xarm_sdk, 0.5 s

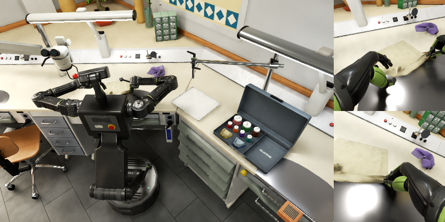R 469 -40 27, 1 31 -95, 100 0 1, 0, tips 18 49 123, 26 54 127, 5 38 119, -10 43 56, -22 42 51. L 419 176 73, 4 -51 -86, -100 -8 0, 37, tips 15 -21 124, 24 -73 126, 6 -73 125, -10 -40 66, -21 -39 60. Base. Camera -938 -536 1235, 69 10 -71, 8 -99 -6
right.set_servo_cartesian([469.0, -40.2, 26.7, 179.6, -18.1, 90.1])
right.set_gripper_position(0)
right.move_thumb(17.8, 48.5, 123.5)
right.move_index(25.9, 54.3, 126.9)
right.move_middle(5.0, 38.4, 119.4)
right.move_ring(-10.0, 43.0, 55.9)
right.move_little(-21.8, 41.6, 50.5)
left.set_servo_cartesian([419.3, 175.9, 72.9, -179.9, -30.8, -85.5])
left.set_gripper_position(331)
left.move_thumb(15.0, -20.9, 124.1)
left.move_index(23.5, -73.1, 125.6)
left.move_middle(6.0, -73.4, 125.3)
left.move_ring(-10.0, -40.0, 66.4)
left.move_little(-21.4, -38.7, 59.6)
base.move(0.0, 0.0, 0.0)

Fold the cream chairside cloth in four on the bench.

right.set_servo_cartesian([469.2, -40.5, 26.6, 179.7, -18.1, 90.1])
right.move_thumb(19.4, 79.7, 104.8)
right.move_index(18.4, 32.1, 117.1)
right.move_middle(4.3, 33.4, 115.2)
right.move_ring(-10.1, 42.6, 55.9)
right.move_little(-21.3, 41.3, 50.7)
left.set_servo_cartesian([415.7, 181.6, 85.1, -180.0, -20.2, -89.1])
left.move_thumb(15.1, -20.7, 124.1)
left.move_little(-21.2, -38.7, 59.7)
base.move(-0.2, 0.0, 0.0)
